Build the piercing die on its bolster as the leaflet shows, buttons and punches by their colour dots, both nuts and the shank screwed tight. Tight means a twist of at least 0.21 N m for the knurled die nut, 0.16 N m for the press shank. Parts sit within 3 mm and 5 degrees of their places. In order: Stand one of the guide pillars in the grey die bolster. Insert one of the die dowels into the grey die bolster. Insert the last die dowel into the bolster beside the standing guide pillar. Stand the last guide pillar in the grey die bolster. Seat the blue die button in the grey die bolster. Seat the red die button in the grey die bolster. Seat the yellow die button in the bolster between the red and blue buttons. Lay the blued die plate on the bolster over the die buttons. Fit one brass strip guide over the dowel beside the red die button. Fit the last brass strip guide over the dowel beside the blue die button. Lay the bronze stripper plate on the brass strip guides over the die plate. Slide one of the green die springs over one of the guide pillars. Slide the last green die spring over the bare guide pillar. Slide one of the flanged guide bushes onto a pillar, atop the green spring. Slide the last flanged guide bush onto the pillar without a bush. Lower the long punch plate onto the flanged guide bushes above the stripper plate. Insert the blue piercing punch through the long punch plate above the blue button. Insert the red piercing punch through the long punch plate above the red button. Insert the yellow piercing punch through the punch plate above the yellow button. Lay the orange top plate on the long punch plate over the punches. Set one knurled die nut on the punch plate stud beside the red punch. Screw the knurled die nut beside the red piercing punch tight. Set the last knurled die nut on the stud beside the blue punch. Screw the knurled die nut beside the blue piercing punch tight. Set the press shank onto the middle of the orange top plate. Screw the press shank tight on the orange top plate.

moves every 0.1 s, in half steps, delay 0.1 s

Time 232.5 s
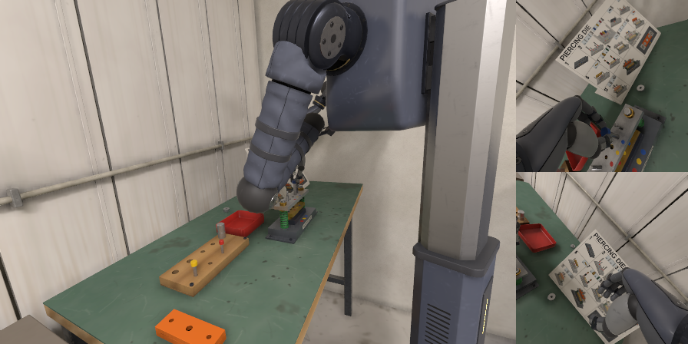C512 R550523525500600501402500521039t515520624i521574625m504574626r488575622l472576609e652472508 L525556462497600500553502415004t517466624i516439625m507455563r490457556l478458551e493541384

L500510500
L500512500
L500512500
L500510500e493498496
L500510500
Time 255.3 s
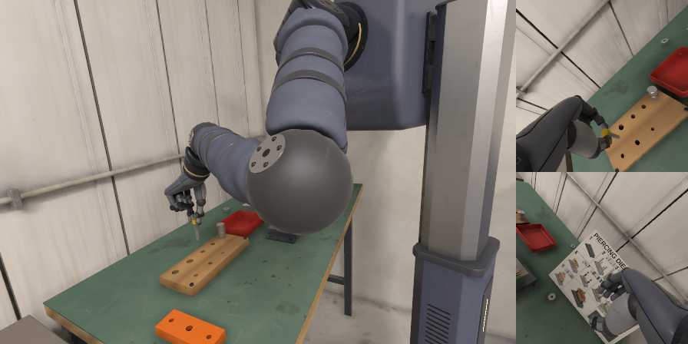C512 R550523525500600501402500521039t515520624i521574625m504574626r488575622l472576609e652471508 L452556394500600500579500438004t516467624i518442626m506455563r490458556l478458551e504514303

L511480606
L510486608
L510488608500500500500
L512488609
L514488609
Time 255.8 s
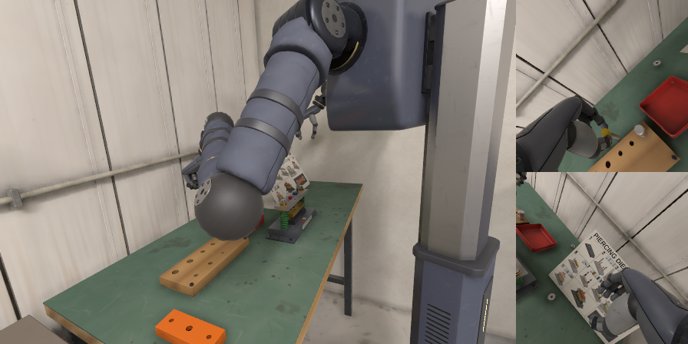C512 R550523525500600501402500521039t515520624i521574625m504574626r488575622l472576609e652471508 L455551424500600500579499439004t516467624i518442626m506455563r490457556l478458551e484528329

L523488607
L534486603
L550486592
L570484578
L586484557
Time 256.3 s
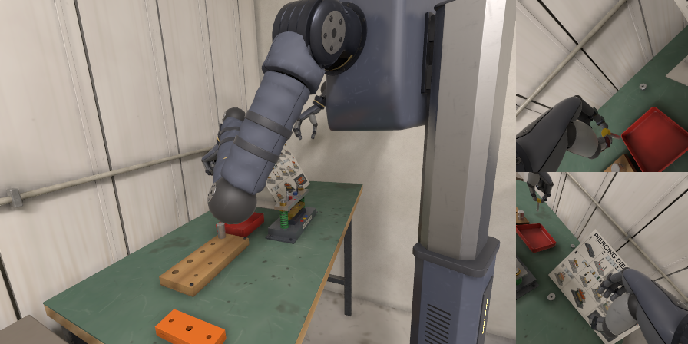C512 R550523525500600501402500521039t515520624i521574625m504574626r488575622l472576609e652471508 L464548451501600500579499439004t516467624i518442626m506455563r490457556l478458551e481537362

L599484537
L606486520
L607486506e541514539
L607488496e542512533
L608490494t505482494i501518493e566518528
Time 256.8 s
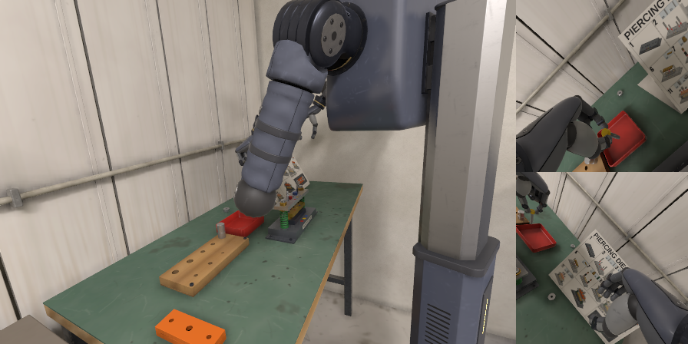C512 R550523525500600501402500521039t515520624i521574625m504574626r488575622l472576609e652471508 L491544459500600500579500439004t516467624i518442626m506455563r490457556l478458551e492541379

L608496494e609526519
L606504491e624524505
L593516493e594514491
L568532496t500483494e553508480
L540542496
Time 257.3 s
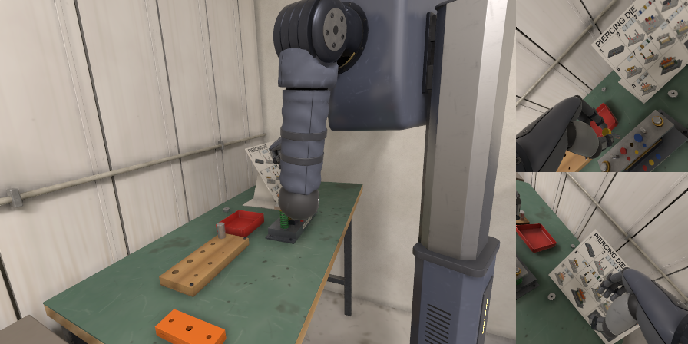C512 R550523525500600501402500521039t515520624i521574625m504574626r488575622l472576609e652471508 L519545457500600500579500439004t520467624i517442626m506455563r490457556l478458551e516546382

L515542497
L502530498
hold
L500502500
hold
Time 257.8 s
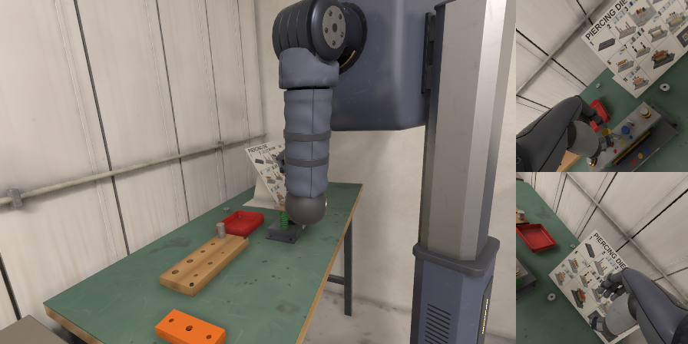C512 R550523525500600501402500521039t515520624i521574625m504574626r488575622l472576609e652471508 L522553457500600500579500439004t519467624i517442626m506455563r490457556l478458551e519548377

hold
L498502502498500502500
L498504502497500504500t499483494
L498506502497500504500
L500508500
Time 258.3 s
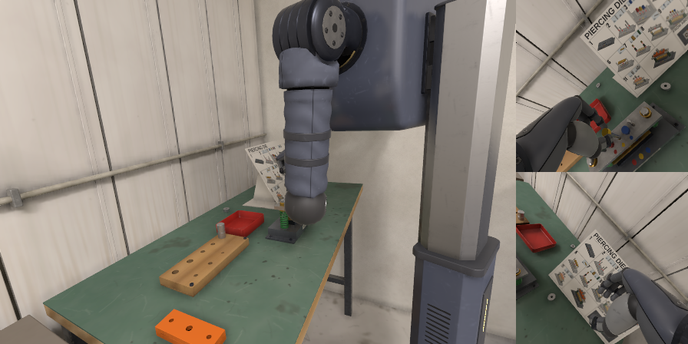C512 R550523525500600501402500521039t515520624i521574625m504574626r488575622l472576609e652471508 L522554457499600499579500439004t518467624i517442626m506455563r490457556l478458551e519547377

L500508500
L500508498
hold
hold
hold
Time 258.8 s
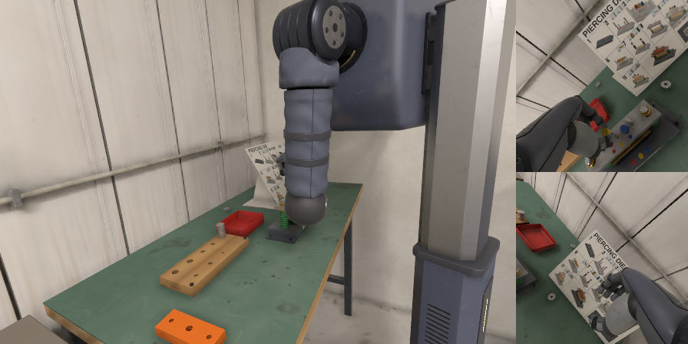C512 R550523525500600501402500521039t515520624i521574625m504574626r488575622l472576609e652471508 L522556457498600498579500438004t517467624i517442626m506455563r490457556l478458551e519548376

L500502500
L498506500
L498510500
L500510500
L500510500
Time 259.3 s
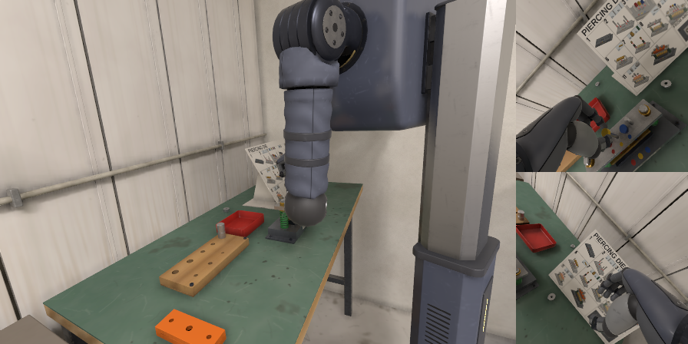C512 R550523525500600501402500521039t515520624i521574625m504574626r488575622l472576609e652471508 L522557457498600498579500439004t517467624i517442626m506455563r490457556l478458551e519548376

L500512500
L500512500
L500510500
L500510500
L500510498
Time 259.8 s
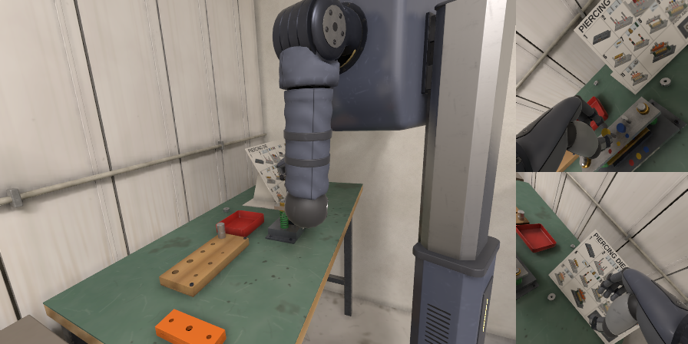C512 R550523525500600501402500521039t515520624i521574625m504574626r488575622l472576609e652471508 L522560457498600498579500438004t517467624i517442626m506455563r490457556l478458551e519548374

L500510498
L500510500
L500510500
L500510500
L500512500
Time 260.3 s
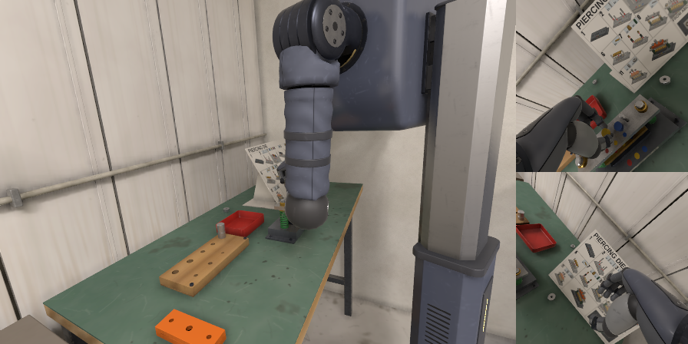C512 R550523525500600501402500521039t515520624i521574625m504574626r488575622l472576609e652471508 L522563457498600498579500439004t517467624i517442626m506455563r490457556l478458551e519548373

L500512500
L498510500
L498510500
L500508498
hold
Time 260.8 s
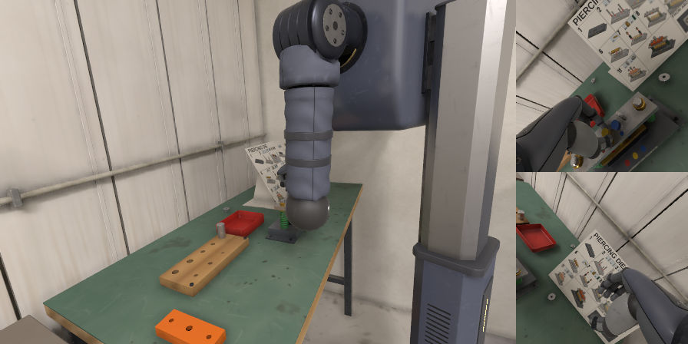C512 R550523525500600501402500521039t515520624i521574625m504574626r488575622l472576609e652471508 L522566457498600498579500439004t517467624i517442626m506455563r490457556l478458551e519548371

hold
Lt500487496i502514495
Lt500496499i500505499
L500502500t500501500i500499500
Lt500502500i499498500
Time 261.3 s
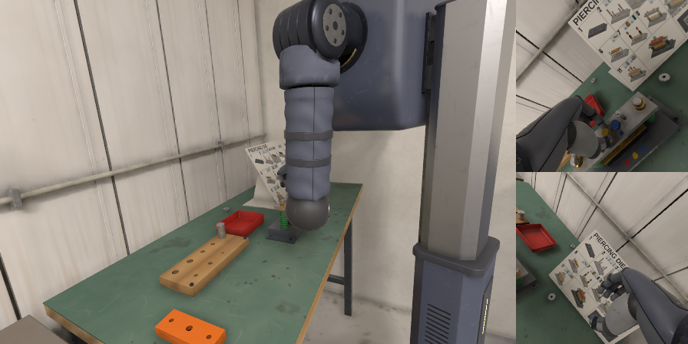C512 R550523525500600501402500521039t515520624i521574625m504574626r488575622l472576609e652471508 L522566457498600498579500439005t516468625i517442626m506455563r490457556l478458551e519548371

Lt501503500i500496500
L498502500t500503500i499495500
Lt499507500i499489500m500502504r500502504l501502504
Lt498504499i498488499m500501504r500501504l500501503
Lt499502500i498489499m500500506r500502507l501502506
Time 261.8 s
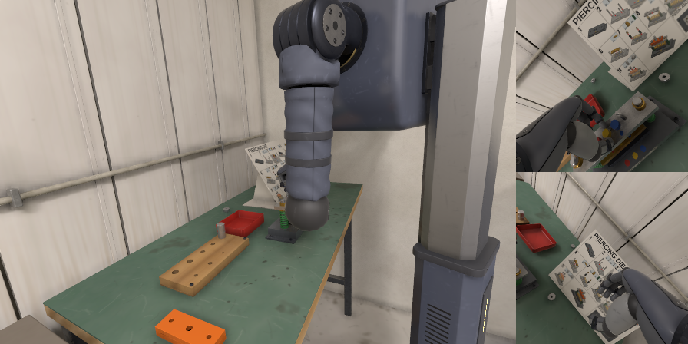C512 R550523525500600501402500521039t515520624i521574625m504574626r488575622l472576609e652471508 L522566457498600498579500439014t516474625i516435626m506456565r490458558l478459552e519548371

Lt499499500m500500506r500500504
Li500501500m500500506r500500503l500500502
Li500504501m500501504r500500502l500500502
Lm500500503r500500502
Li500503500
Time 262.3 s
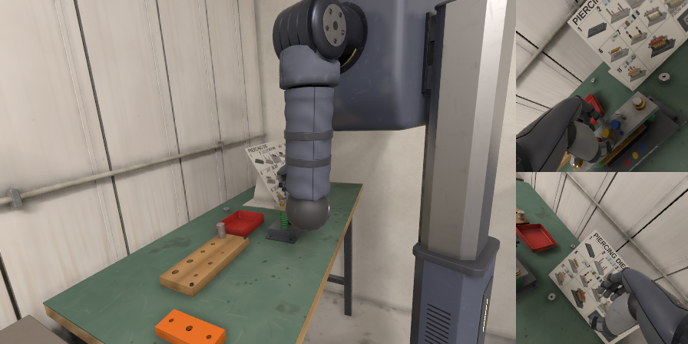C512 R550523525500600501402500521039t515520624i521574625m504574626r488575622l472576609e652471508 L522566457499600498579500439017t515475625i515430625m507456573r490459564l478460557e519548371

L500498500r500500501l500500501
L498486500502502500500t499498500r500501501e489500504
L496474499502504498500t500499500l501500501
L493472496503506496500
L493474496502506498500
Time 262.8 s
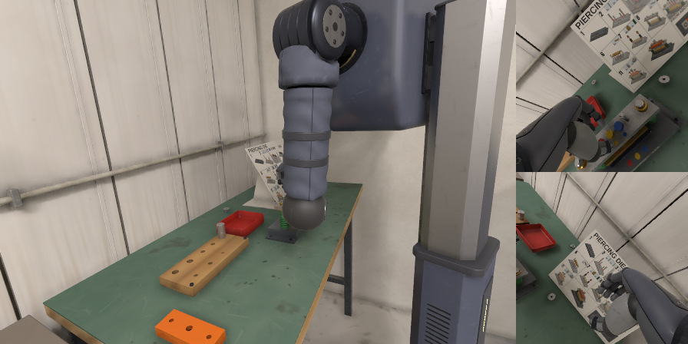C512 R550523525500600500402500521039t515520624i521574625m504574626r488575622l472576609e652472508 L521563457499600499578500437015t515474625i515432625m507456574r490460566l479461559e517548372

L495484497
hold
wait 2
Lt500502500i500498501m500500501
L500500500t500510501i500489502m499499511r500501505l500501501
Lt500523502i500476502m498491532r499499525l501503513
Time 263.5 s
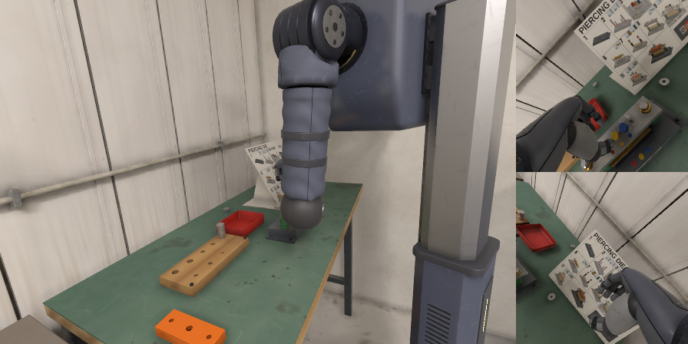C512 R550523525500600501402500521039t515520624i521574625m504574626r488575622l472576609e652472508 L520560456499600500576500435015t515474625i515432625m507456574r490460566l479460559e516548372

Lt500532499i502473499m496463547r497474550l499492537
Lt500529497i503477497m497441538r497446550l495459547
Li506486497m500448518r498436528l491434528
Lm501474502r500463507l492445505
Lm501490499r501482498l498472493
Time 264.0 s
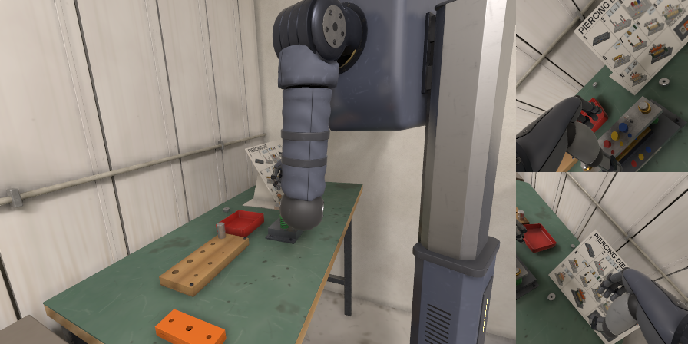C512 R550523525500600501402500521039t515520624i521574625m504574626r488575622l472576609e652472508 L520560456499600500576500435094t515510624i518399626m503404626r487413624l474425610e516548372

Lr500493499l500491496
L494490499500504500500t500492501i500510501m500509500r500505499l502505503
L485472495500508498500t500488501i500515501m500512500r500510499l501508504
L464462488500512498500t500485501i500513500m500512500r500510499l501510505
L438464483500516500500t500488500i500509500m500510500r500511500l500505502
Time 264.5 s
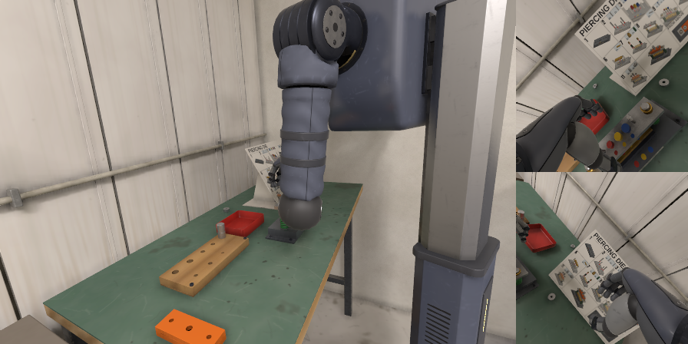C512 R550523525500600501402500521039t515520624i521574625m504574626r488575622l472576609e652472508 L519557456500600500574500433086t515505624i521405626m504403625r488403622l473403606e515548372

L417474477500520500500t500494500i500501500m500503500r500508500l500506502
L404484472500522500500t500497500i500503500m500503500r500503500l500501500e418482452
L398492469500522500500t500496500i500502500r500501500l500502501
L398498469500522500500t500489500i500506500m500503500
L399502467500522500500t500497500i500502500m500501500
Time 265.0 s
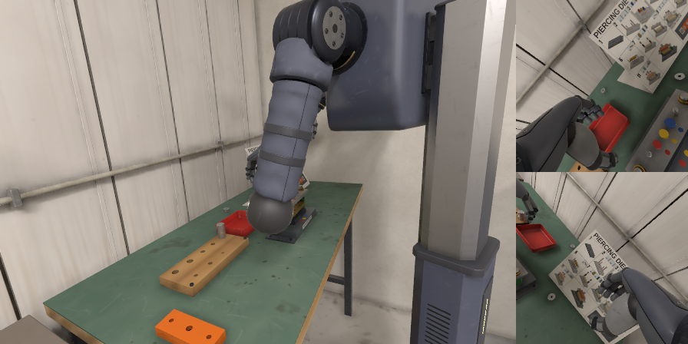C512 R550523525500600501402500521039t515520624i521574625m504574626r488575622l472576609e652471508 L497551449500600500561500420067t515494624i521413625m504411625r488412621l473410609e497544362

L401500467500524500500t500502500i500499500m500502500r500501500
L404500460500524500500i500498500
L408500450500522500500
L417500438500522500500
L428500424500522500500
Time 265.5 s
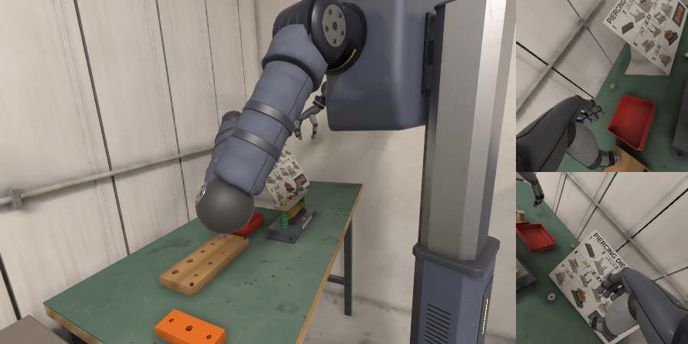C512 R550523525500600500402500521039t515520624i521574625m504574626r488575622l472576609e652471508 L470551439500600499542499409064t515492624i521414625m504413625r488413622l473411609e479531341

L443500412500522500500
L459500404500522500500e502412392
L474500399500522500500e523418399
L489500398500522500500e543432409
L497500395500522500500e563452425
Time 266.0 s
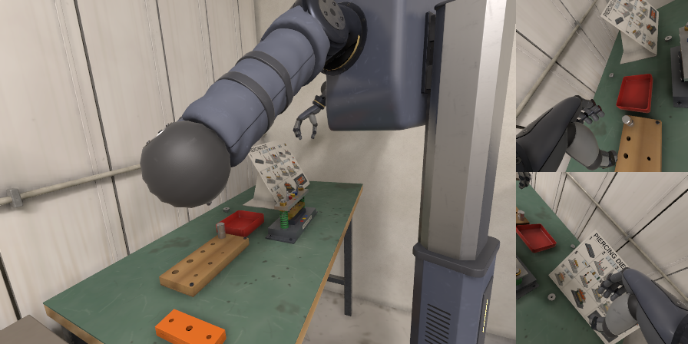C512 R550523525500600500402500521039t515520624i521574625m504574626r488575622l472576609e652471508 L456551414500600500521500402064t515492624i521414625m504414625r488413622l473411609e477508313

L502500394498522500500e575468434
L502502394498522500500e586490450
L502502392498524500500e600524472
L502502392498524498500e600546492
L504504393498522498500e588552508
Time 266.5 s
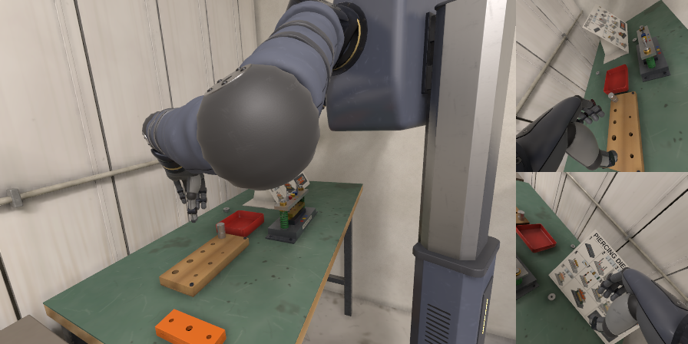C512 R550523525500600500402500521039t515520624i521574625m504574626r488575622l472576609e652471508 L456551386499600500500500400064t515492624i521414625m504414625r488413622l473411609e499503297

L504508395498522498500e571540511
L506516395496524497500e554532513
L504534401496524497500e537516508
L504556411498524498500
L505574427498524498500
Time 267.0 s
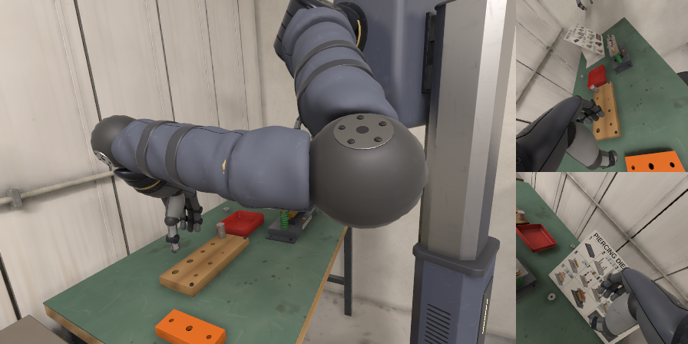C512 R550523525500600500402500521039t515520624i521574625m504574626r488575622l472576609e652471508 L457554357499600500478500402064t515492624i521414625m504414625r488413622l473411609e517512299

L505588448498522500500
L503592466498522500500
L502586480498520500500
L500572492498516500500
L501556496498512500500
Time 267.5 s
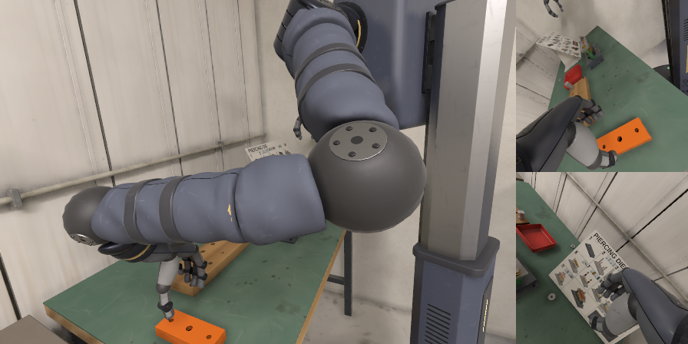C512 R550523525500600501402500521039t515520624i521574625m504574626r488575622l472576609e652471508 L457576344500600500459500409064t515492624i521414625m504414625r488413622l473411609e517514301

L500536498500508500500
hold
L500502500
hold
hold
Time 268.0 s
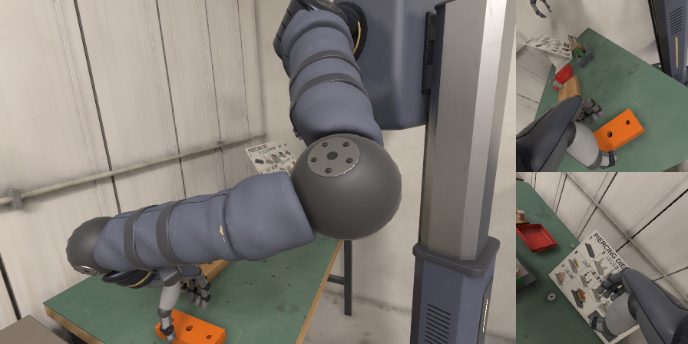C512 R550523525500600501402500521039t515520624i521574625m504574626r488575622l472576609e652471508 L457585343500600500453500412064t515492624i521414625m504414625r488413622l473411609e514516303

L500516502
L499530504
L500532502
L500526500
L500514500
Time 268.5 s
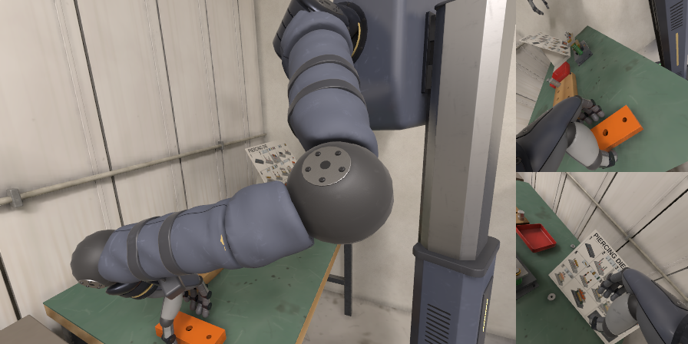C512 R550523525500600501402500521039t515520624i521574625m504574626r488575622l472576609e652471508 L457590344500600500453500412064t515492624i521414625m504414625r488413622l473411609e513518304

hold
hold
L500500500t500495500i500504500m500504500r500504500l500502500
Li500505500m500505500r500505500l500503500
Lt500495500i500505500m500505500r500505500l500503500
Lt500496500i500505500m500505500r500505500l500504500
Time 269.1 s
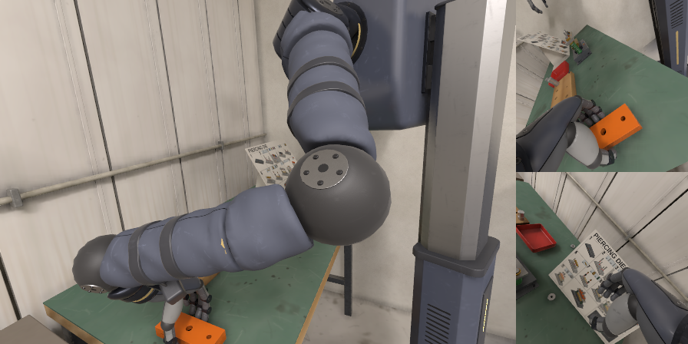C512 R550523525500600501402500521039t515520624i521574625m504574626r488575622l472576609e652471508 L457592344500600500453500412056t515488624i521418625m504417625r488417622l473414609e513519305

Lt500496500i500505500m500505500r500505500l500504500
Lt500496500i500505500m500505500r500505500l500504500
Lt500496500i500505500m500505500r500505500l500503500
Lt500501500i500505500m500505500r500505500l500503500
Lt500496500i500503500m500501500r500505500l500508500
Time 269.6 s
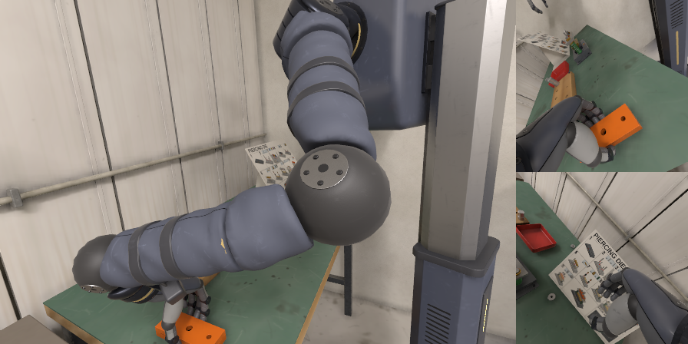C512 R550523525500600501402500521039t515520624i521574625m504574626r488575622l472576609e652471508 L457592344500600500453500412046t515485624i521424626m504424625r488424622l473420610e513519305

Lt501484498i500507499m500503499r500502500
Lt502472494i500512497m500505498r500503499
Lt502470493i500514497m500506498r500504499
Lt502470492i499516497m500509498l500502500
Lr500504499
hold
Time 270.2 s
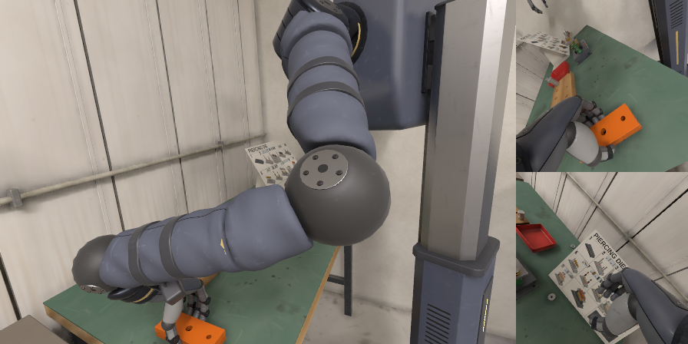C512 R550523525500600501402500521039t515520624i521574625m504574626r488575622l472576609e652471508 L457592344500600500453500412042t515482624i521425625m504425625r487425622l473428610e513519305

Li500516496
hold
L500496500500498500500
L500480500500496500500
L500460502500492502500
L500434510502486502500
L502412519502482500500
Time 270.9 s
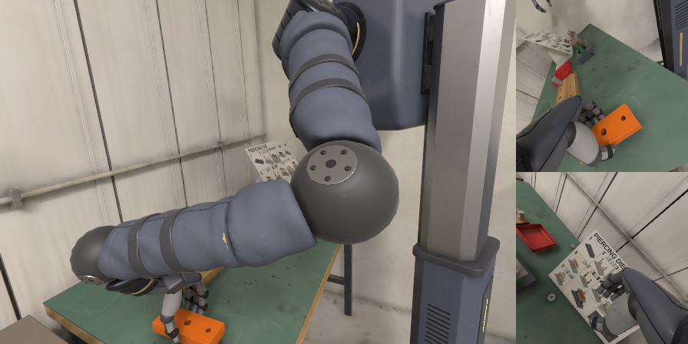C512 R549523525501600501402500521039t515520624i521574625m504574626r488575622l472576609e652471508 L457587344500600499457499410042t516482624i521425625m504425625r487425621l473429610e515518304

L502404537500478500500
L500410557500474500500
L500428580500472500500
L499446594500472500500
L501464602500472500500
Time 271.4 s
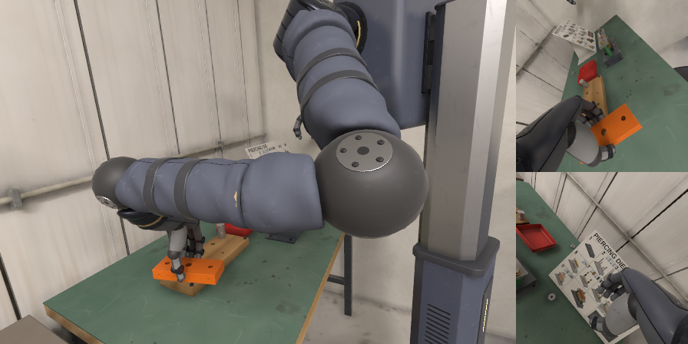C512 R550523525500600501402500521039t515520624i521574625m504574626r488575622l472576609e652471508 L457567356499600499476499403042t516482624i521425625m504425625r487425621l473429610e519516302

L501476604500472500500
L502482607502472500500
L502482607502472500500e474544546
L500482606502472500500
L500482608502472500500t500471492
